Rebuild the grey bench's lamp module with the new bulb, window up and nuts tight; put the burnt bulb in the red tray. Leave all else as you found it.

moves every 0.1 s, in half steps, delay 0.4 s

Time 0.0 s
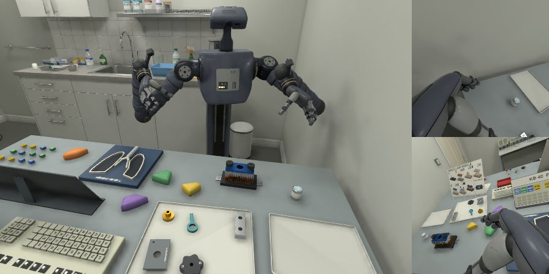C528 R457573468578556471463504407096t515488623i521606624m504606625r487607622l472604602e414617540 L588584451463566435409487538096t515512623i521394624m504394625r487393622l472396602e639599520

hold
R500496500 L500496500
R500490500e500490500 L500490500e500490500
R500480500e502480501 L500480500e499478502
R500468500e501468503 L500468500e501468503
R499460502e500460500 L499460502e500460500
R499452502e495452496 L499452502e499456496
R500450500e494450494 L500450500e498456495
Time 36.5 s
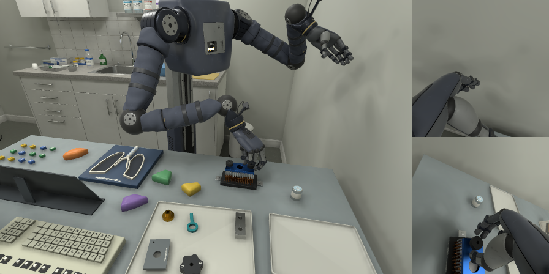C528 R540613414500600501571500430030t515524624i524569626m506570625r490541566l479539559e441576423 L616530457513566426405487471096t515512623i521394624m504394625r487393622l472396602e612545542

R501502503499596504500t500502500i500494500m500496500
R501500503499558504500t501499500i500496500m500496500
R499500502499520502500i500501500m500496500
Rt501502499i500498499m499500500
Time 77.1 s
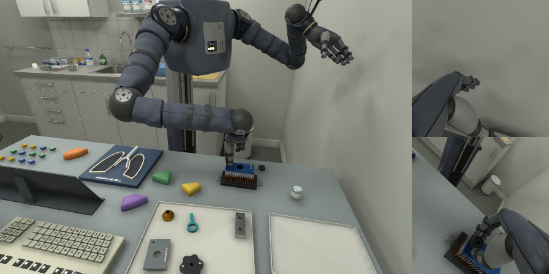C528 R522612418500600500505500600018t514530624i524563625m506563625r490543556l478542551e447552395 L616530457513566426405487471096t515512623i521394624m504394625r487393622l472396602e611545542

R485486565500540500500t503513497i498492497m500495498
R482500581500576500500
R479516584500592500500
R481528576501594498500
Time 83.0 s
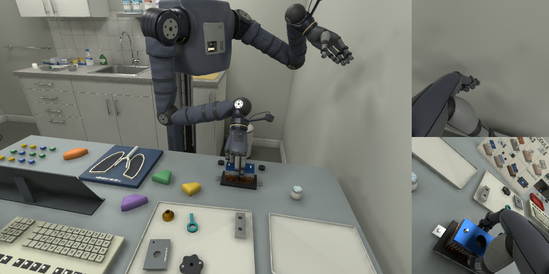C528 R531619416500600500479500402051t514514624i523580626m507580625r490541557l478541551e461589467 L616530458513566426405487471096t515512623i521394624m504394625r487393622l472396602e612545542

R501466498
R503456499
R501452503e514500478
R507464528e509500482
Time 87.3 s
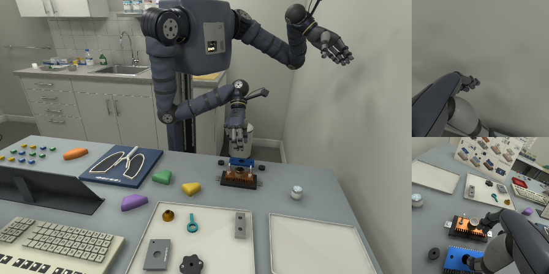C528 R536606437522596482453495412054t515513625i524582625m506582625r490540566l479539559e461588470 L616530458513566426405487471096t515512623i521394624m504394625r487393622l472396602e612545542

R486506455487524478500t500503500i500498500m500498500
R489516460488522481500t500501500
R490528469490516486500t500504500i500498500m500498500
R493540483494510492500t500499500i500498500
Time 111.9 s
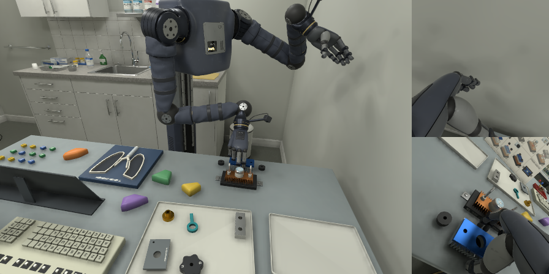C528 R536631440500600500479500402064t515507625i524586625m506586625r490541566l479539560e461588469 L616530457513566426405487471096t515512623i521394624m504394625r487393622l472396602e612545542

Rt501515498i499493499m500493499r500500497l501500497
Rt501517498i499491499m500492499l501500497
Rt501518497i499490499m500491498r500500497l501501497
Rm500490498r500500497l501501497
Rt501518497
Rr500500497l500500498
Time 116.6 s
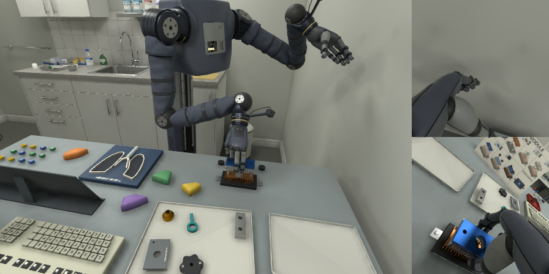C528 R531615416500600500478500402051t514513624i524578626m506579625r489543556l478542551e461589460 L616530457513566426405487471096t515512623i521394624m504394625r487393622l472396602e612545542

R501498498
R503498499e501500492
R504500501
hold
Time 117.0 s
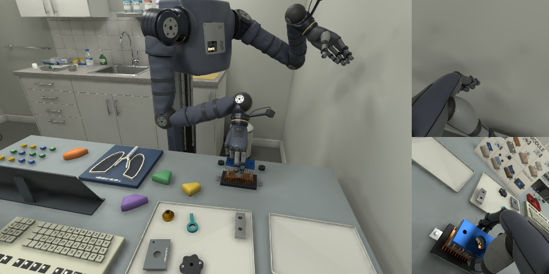C528 R531615415500600500478500402051t514512624i524578626m506578625r489543556l478542551e460589460 L616530458513566426405487471096t515512623i521394624m504394625r487393622l472396602e612545542

R499498502
R497498501
R495500502
hold
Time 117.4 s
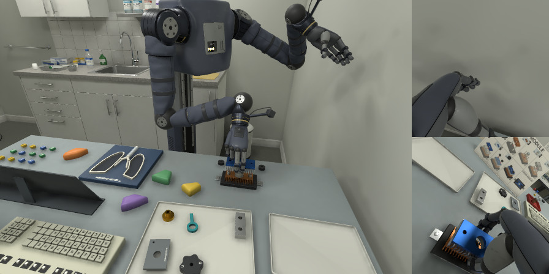C528 R531615415500600500478500402051t514512624i524578626m506578625r489543556l478542551e461589459 L616530457513566426405487471096t515512623i521394624m504394625r487393622l472396602e612545542

hold
R500498500
R503500499
hold
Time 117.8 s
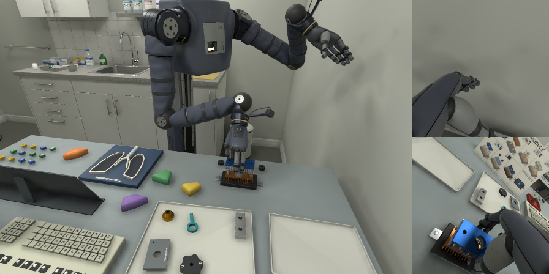C528 R531615416500600500478500402051t514512625i524578626m506578625r489543556l478542551e460589459 L616530457513566426405487471096t515512623i521394624m504394625r487393622l472396602e612545542

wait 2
R500500500
R498502499
R498508499
R499514502
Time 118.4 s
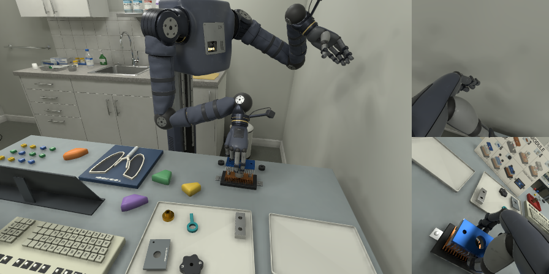C528 R531616415500600500478500402051t515512625i524578626m506578625r489543556l478542551e460589459 L616530457513566426405487471096t515512623i521394624m504394625r487393622l472396602e612545542

R500518500
R500518500
R500514500
R500506500
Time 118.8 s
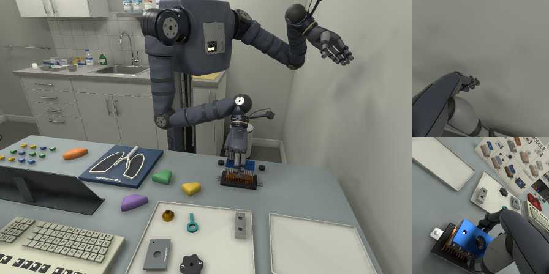C528 R531616415500600500478500402051t514512625i524578626m506578625r489543556l478542551e460589459 L616530457513566426405487471096t515512623i521394624m504394625r487393622l472396602e612545542

R499502502
hold
hold
Rt501510499i499496499m500496499
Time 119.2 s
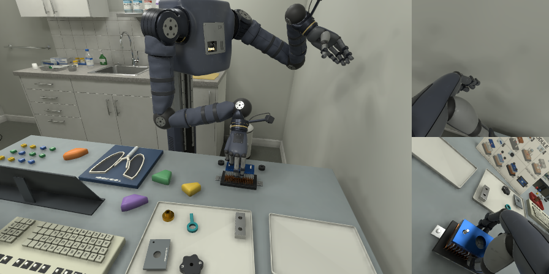C528 R531620415500600500478500402051t514512625i524578626m506578625r489543556l478542551e459589460 L616530457513566426405487471096t515512623i521394624m504394625r487393622l472396602e612545542

Rt500499500i500499500m500499500
Rt500498500i500501500m500501500
Rt500497500i500502500m500503500
Rt500497500i500504500m500504500
Rt500495500i500507500m500506500r500499502l500499501
Rt500497500r501497503l500500503
Rt500499500i500503500r500499505l500499503
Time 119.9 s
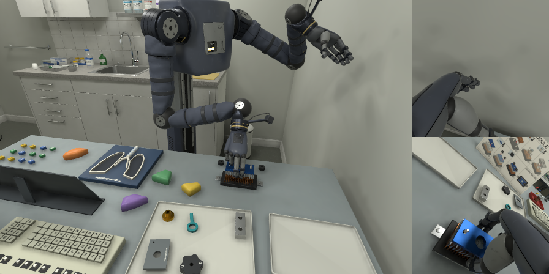C528 R531621415500600500478500402054t514510625i524579625m506580625r489543556l478542551e459589460 L616530457513566426405487471096t515512623i521394624m504394625r487393622l472396602e612545542

R498478499t501503500i500499500m500499500r500499503l501498506
R498436499m500499500r500500502
R492422516500482500500t501505500i500496500m500496500r500499506l501499505e493498485
R476448549500452500500i499498500m500498500r500500505e438494484
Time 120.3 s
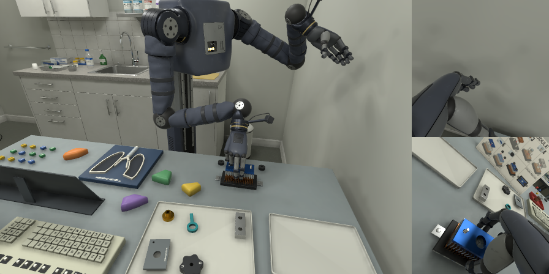C528 R531621416500600500478500402065t514506625i524586625m506586625r490541558l478541553e459589460 L616530457513566426405487471096t515512623i521394624m504394625r487393622l472396602e612545542

R459478574500430500500i500497500m500497500r500500504e390486486
R449492588500424500500t499500500i500499500m500499500e373476482
R451502589500424500500t500505500i500497500m500497500r500500499l500500499e375462470
R458514583502422501500t500503500i500497500m500497500r500500501l500499500
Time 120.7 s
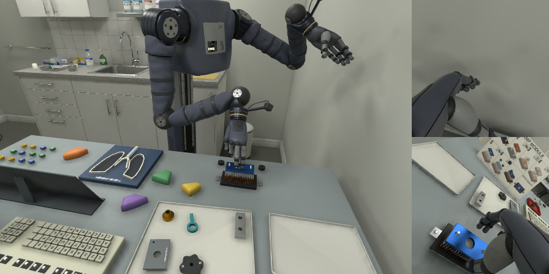C528 R530610417500600500483500401060t515509625i524584626m506584625r490540562l479539558e459589458 L616530457513566426405487471096t515512623i521394624m504394625r487393622l472396602e612545542

R469538563502422501500t500504500i500495500m500495500r500500501
R483570534502422501500t500504500i500495500m500495500r500500501
R492570512503440499500t500504500i500495500m500495500
R496538501503472499500t500504500i500496500m500496500
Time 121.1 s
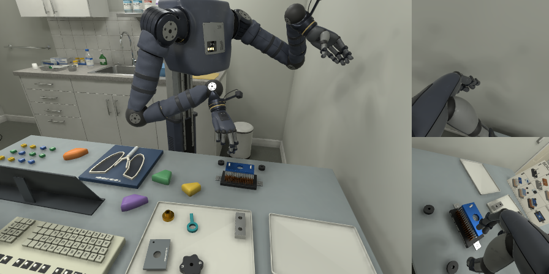C528 R520608436500600499543499410053t515513625i524581626m506581625r490540565l479539559e434584454 L616530458513566426405487472096t515512623i521394624m504394625r487393622l472396602e612545542

Rt500502500i500498500m500499500l501501500
Rt500507499i500496499m500497499r500500498l501501498
Rt500502500i500498500m500499500r500500499l500501500
Rt500508498i499496499m500496499r500500498l500500499
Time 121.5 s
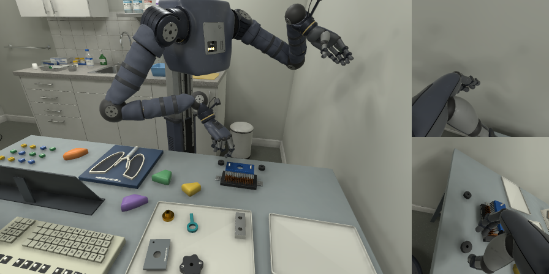C528 R516620443500600500580500440043t515518625i524575626m506575625r490540566l478538560e418572440 L616530457513566426405487471096t515512623i521394624m504394625r487393622l472396602e612545542

Rt500498500i500501500m500501500r500500501l500500501
R501502496i500502500
Rm500502501
hold
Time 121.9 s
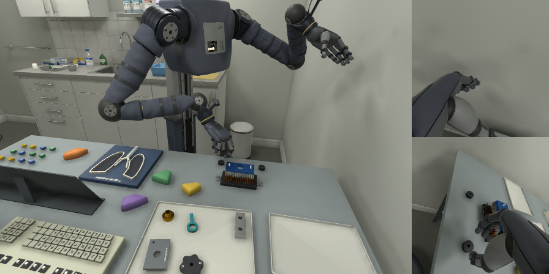C528 R516620443500600500581500441035t515522624i524572625m506573625r490540565l479539559e417571439 L616530458513566426405487471096t515512623i521394624m504394625r487393622l472396602e612545542

hold
hold
R499526502e501500498
R499548502
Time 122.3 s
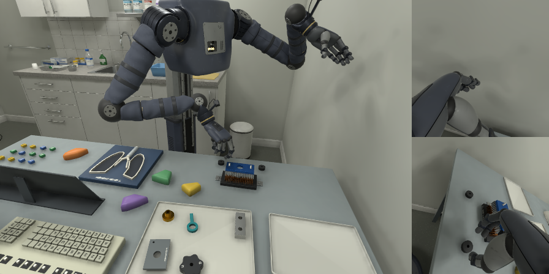C528 R516620443500600500581500441037t515521624i524573625m506573625r490540566l479539560e417571438 L616530457513566426405487471096t515512623i521394624m504394625r487393622l472396602e612545542

R498550499
R500538500
R500522500
hold
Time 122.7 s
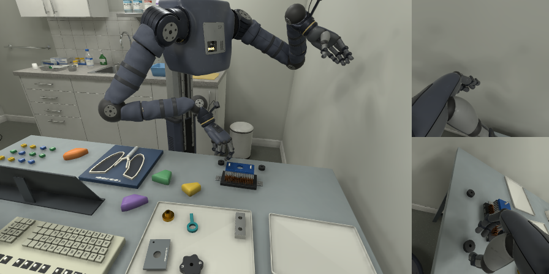C528 R516622443500600500581500441038t515521624i524573625m506573625r490540566l479539560e417572438 L616530457513566426405487471096t515512623i521394624m504394625r487393622l472396602e612545542

hold
Rt500504500i500497500m500496500
Rt500512500i500489500m500488500
Ri500489500m500488500
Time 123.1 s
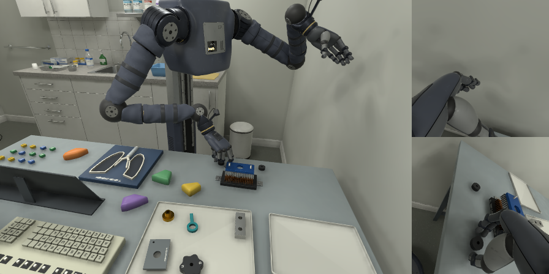C528 R516631443500600500581500441038t515520624i524573625m506573625r490540566l479539560e418572440 L616530457513566426405487471096t515512623i521394624m504394625r487393622l472396602e612545542

Rt500502500i500498500m500499499
Rt500504499i500499500m500499499r500500499l500500499
Rt501510497i499497499m500497498r500500497l500500497
Rt501514496i499493498m500492498l501500497
Ri499493498r500500497
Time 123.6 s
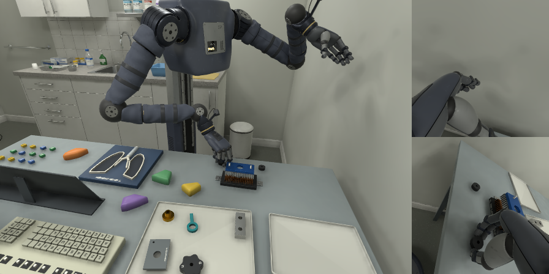C528 R516631443500600500581500441021t515529624i524565625m506564626r490540566l479539560e418572440 L616530457513566426405487471096t515512623i521394624m504394625r487393622l472396602e612545542

Ri499492498r500500497l501501498
Ri499493498l501500498
Rr500500497l500500498
R500494500500492500500r500500497l500500498
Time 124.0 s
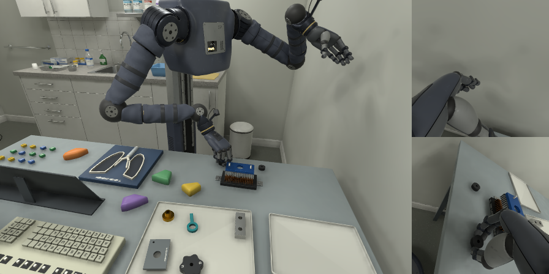C528 R516631443500600500581500441019t515531624i524566625m506564625r490540564l479539557e418572440 L616530457513566426405487471096t515512623i521394624m504394625r487393622l472396602e612545542

R500464500500458500500
R500430500500422500500r500501497l500501498
R501414498500404500500
R499414496502402501500
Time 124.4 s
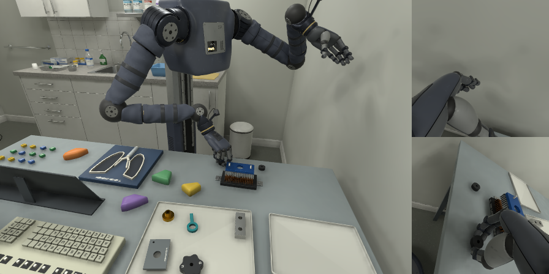C528 R516631443500600500581500441018t515531624i524565625m506563625r490540560l479540555e418572440 L616530457513566426405487471096t515512623i521394624m504394625r487393622l472396602e612545542

R502430484502410501500r499501499l500501498
R506448470502420501500
R508462458502426501500
R512478449503430499500r500502499
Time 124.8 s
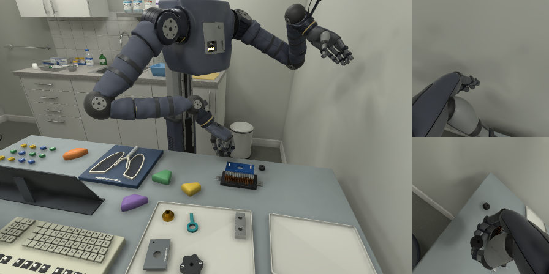C528 R516616443500600499600500494018t515531624i524565625m506563625r490541557l479541552e417560418 L616530457513566426405487471096t515512623i521394624m504394625r487393622l472396602e612545542

R513494441503432499500e542466460
R515500435502428501500
R519500430502422501500
R517502434502414501500
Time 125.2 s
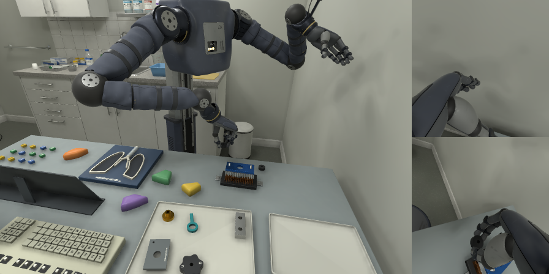C528 R517606436499600499586501551018t515531624i524565625m506563625r490542557l478542551e424542398 L616530458513566426405487471096t515512623i521394624m504394625r487393622l472396602e612545542

R511512457500408500500
R507522481500412500500
R502518494500446500500
R501506498499480502500
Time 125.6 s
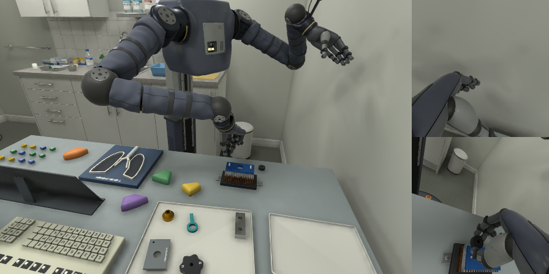C528 R520606422500600500546500589018t515531624i524565625m506563625r490543556l478542551e435539391 L616530457513566426405487471096t515512623i521394624m504394625r487393622l472396602e612545542

hold
hold
hold
hold
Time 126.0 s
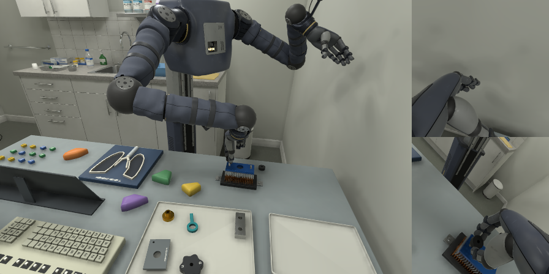C528 R522609418501600500499500600018t515531624i524565625m506563625r490543556l478542551e449544389 L616530457513567426405487471096t515512623i521394624m504394625r487393622l472396602e612545542

R501500503
hold
hold
hold
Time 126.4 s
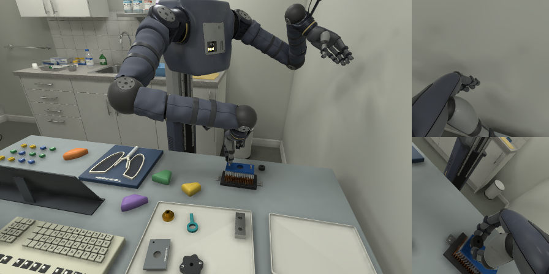C528 R522609417500600500498500600018t515531624i524565625m506563625r490543556l478542551e450544389 L616530457513566426405487471096t515512623i521394624m504394625r487393622l472396602e612545542

R500502500
R501506498
R501508498
R500508500
R499508502
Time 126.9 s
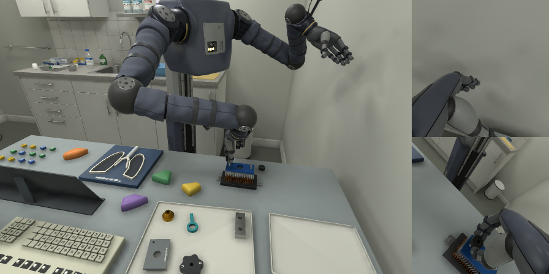C528 R522609418500600500498500600018t515531624i524565625m506563625r490543556l478542551e450544389 L616530457513566426405487471096t515512623i521394624m504394625r487393622l472396602e612545542

R500508500
R500506500
hold
hold
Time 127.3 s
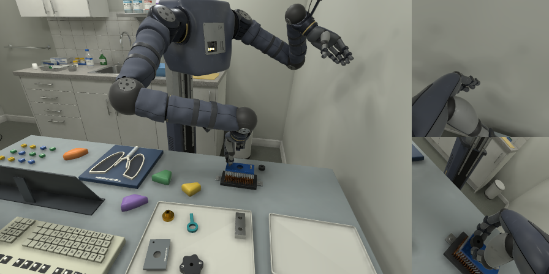C528 R522611417500600500498500600018t515531624i524565625m506563625r490543556l478542551e451545389 L616530457513566426405487471096t515512623i521394624m504394625r487393622l472396602e612545542

hold
hold
hold
R498498499
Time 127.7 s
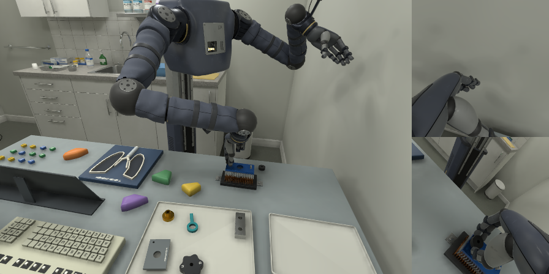C528 R522612418500600500498500600018t515531624i524565625m506563625r490543556l478542551e451545389 L616530457513566426405487471096t515512623i521394624m504394625r487393622l472396602e612545542

hold
hold
hold
R500506500
R500512500500508500500m499493497
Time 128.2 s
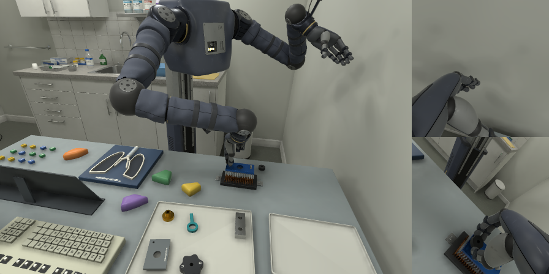C528 R522612418500600500498500600018t515531624i524565625m506563625r490543556l478542551e451545389 L616530457513566426405487471096t515512623i521394624m504394625r487393622l472396602e612545542

R497510501500544500500
R498502499500582500500
R498500499500598500500e418474509
R497500501499602497500
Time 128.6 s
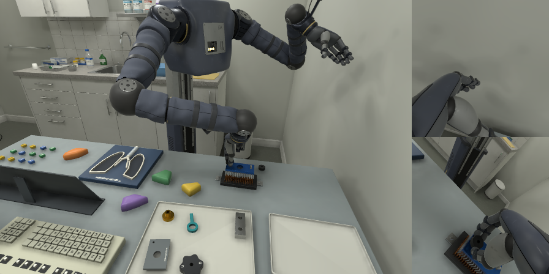C528 R522612417500600500498500600018t515531624i524565625m506563625r490543556l478542551e451545389 L616530457513566426405487471096t515512623i521394624m504394625r487393622l472396602e612545542

R498500499499596497500
R500500500500590500500e439494523
R499500502501586498500e443520539
R499500502499584497500e447540553
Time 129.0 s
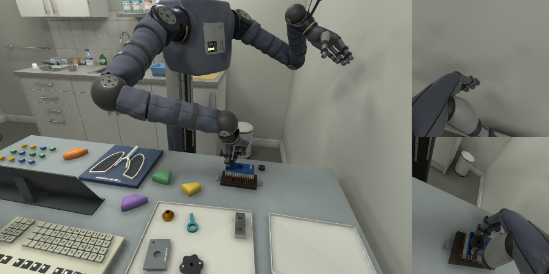C528 R522614417499600500554501584018t514530624i524564625m505563624r490543556l478542551e439543391 L616530457513566426405487472096t515512623i521394624m504394625r487393622l472396602e612545542

R499500502500584500500
R499500502500590500500
R501500503498596499500e483584583
R500500500498602499500t504512497i499495499m500494498
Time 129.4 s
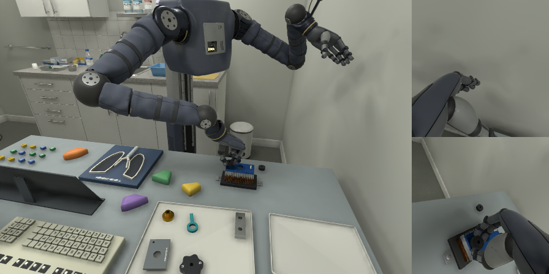C528 R522614418499600500592500540018t514530624i524564625m505562624r490543556l478542551e426542396 L616530457513566426405487471096t515512623i521394624m504394625r487393622l472396602e612545542

R500500500498606499500
R500500500497606501500
R500500500497604501500e571596617
R501500498499604502500
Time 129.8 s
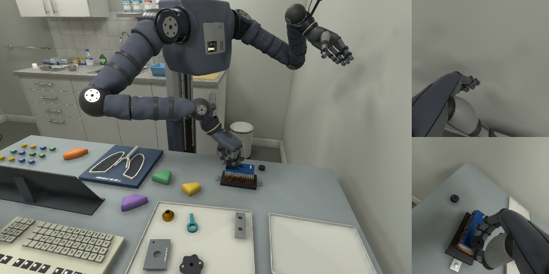C528 R522614418500600501594500466018t514530624i524564625m505562624r490543556l478542551e419555410 L616530457513567426405487471096t515512623i521394624m504394625r487393622l472396602e612545542

R501500498499606502500
R500500500499606502500e610550590
R500500500499602502500t501510498i500496499m500497499
R501500498499584502500t500503500i500499500m500499500
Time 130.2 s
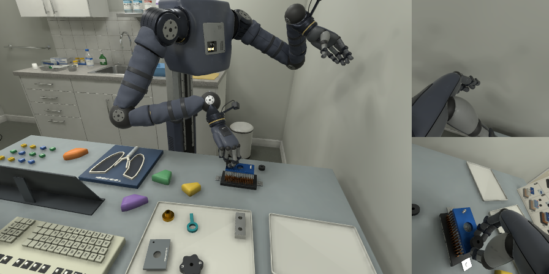C528 R521614418501600500544500410018t516530624i523565625m505562624r490543556l478542551e427576435 L616530458513566426405487471096t515512623i521394624m504394625r487393622l472396602e612545542

R501498498499564502500t500499500i500501500m500501500e578510560
R500500500499536502500t501498500i500503500m500502500
Rt501498500i500504500m500504500
Rt501498500
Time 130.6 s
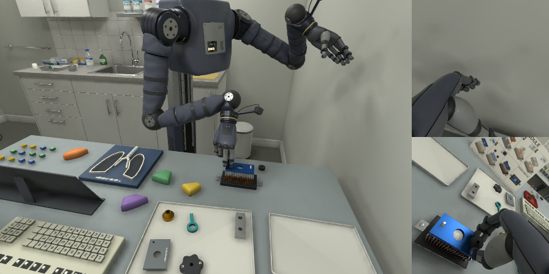C528 R521614418501600500478501402018t516529624i524564625m505561624r490543556l478542551e449587454 L616530458513566426405487471096t515512623i521394624m504394625r487393622l472396602e612545542

hold
R500500500500492500500
R500498500500454500500
R500498500500414500500i500501500m500502500r500498503l500499503
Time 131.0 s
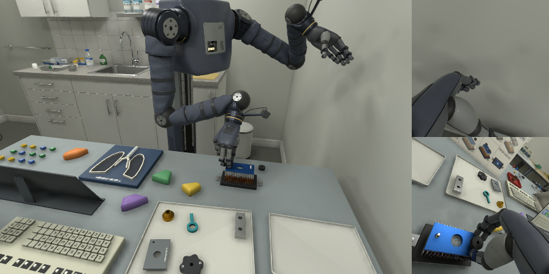C528 R521614418500600500450500413025t515526625i524567625m505565625r490543556l478542551e460589462 L616530458513566426405487471096t515512623i521394624m504394625r487393622l472396602e612545542

R498498499500396500500t500499500m500503500r500499503
R496498499500390500500m501503500r500498507l501498506e382460413
R498498499500390500500r500500504l501499503
R501500503501390498500m501501501r500499502l500500502e398424383
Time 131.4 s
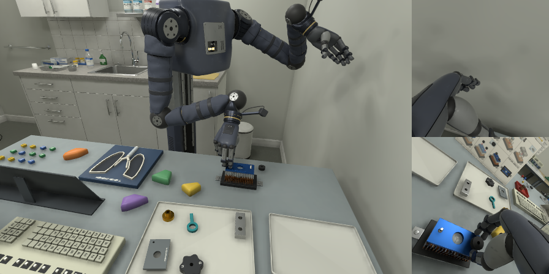C528 R522614418500600500463500407027t515525624i524568625m505566625r490543556l478542551e455588460 L616530458513566426405487471096t515512623i521394624m504394625r487393622l472396602e612545542

R501500503503390499500r500500502l500500502
R499498502503390499500
R500498500503388499500r500500502
R500498500503390499500r500500502l500500502
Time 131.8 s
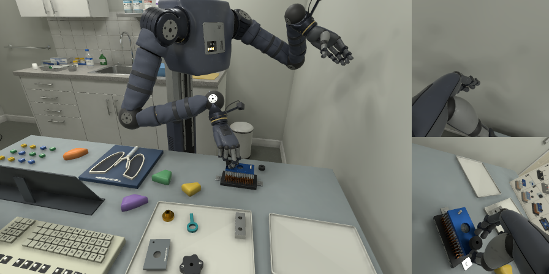C528 R521613417499600499541500409029t515525624i524569625m506569625r490541562l479540556e432581443 L616530457513566426405487472096t515512623i521394624m504394625r487393622l472396602e612545542

R499496497503402499500
R499498497503412499500
R501498498503416499500r500499501l501500501
R501498498501418498500
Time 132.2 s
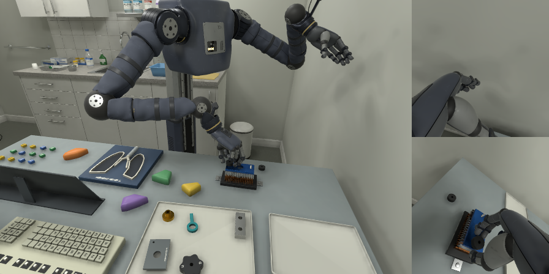C528 R521614418499600499598501478030t515524624i524569625m507570626r490541564l478539558e419560416 L616530457513566426405487471096t515512623i521394624m504394625r487393622l472396602e612545542

R501498498501418498500
R500498500503410499500
R502498501502400501500t500502500i500499500m500498500
R502498501502392501500t500505500i500496500m500494500
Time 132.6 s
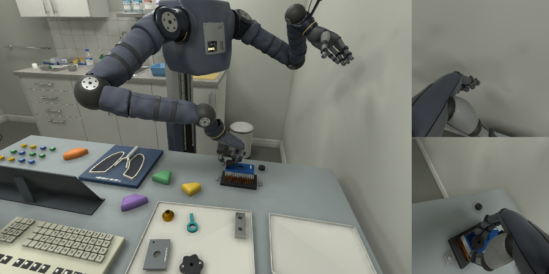C528 R521613418499600499591501542030t515524624i524569625m507570626r490541566l479539560e424545399 L616530457513566426405487471096t515512623i521394624m504394625r487393622l472396602e612545542

R502500501502392501500
R502500501502422501500t500505500i500495500m500494500
R502500501499466502500t499502500i500495500m500500499
R500498500499492502500t499500500i500495500
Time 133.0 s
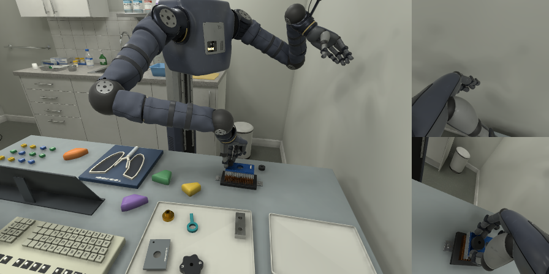C528 R521613418500600499542501591028t515525624i524568625m507569626r490540566l479539560e435547395 L616530457513566426405487471096t515512623i521394624m504394625r487393622l472396602e612545542

Rt499505498i500499499m499496498l500500499
R500500500500502500500t500511497i499498499m499493498r500500497l500500497
R500500500500532500500t500510498i499499499m500494499
R500500500500572500500t500510497i499498499r500500497e437484505
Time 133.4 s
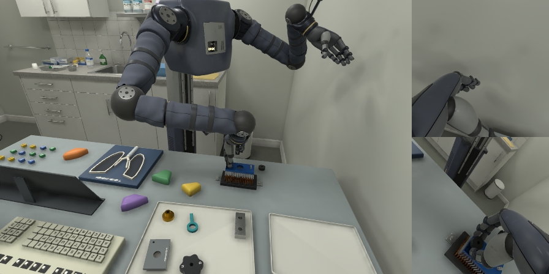C528 R522613418500600500498500600021t516528625i524563626m507565626r490540566l479539560e449550393 L616530457513566426405487471096t515512623i521394624m504394625r487393622l472396602e612545542

R500500500500596500500i500497499m500494498r500500497l501501498
R500500500500602500500t500510497l501501498
R500500500500602500500t500511497i499496499m499492497r500500497l501501498
R500500500500600500500t501513497i499495499r500500497l500500498e430488528
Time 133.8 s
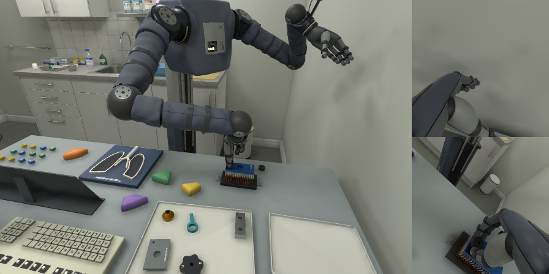C528 R521613418500600500515500599019t516530624i523563625m506564625r490540563l479540557e447550393 L616530457513566426405487471096t515512623i521394624m504394625r487393622l472396602e612545542

R502500501499594497500m500491497l500500498e435522551
R500500500498592499500t501513496r500501497l500500498e446548568
R498500499500592500500t500514496l500500498e460560577
R500502500500596500500m499492497l500501498
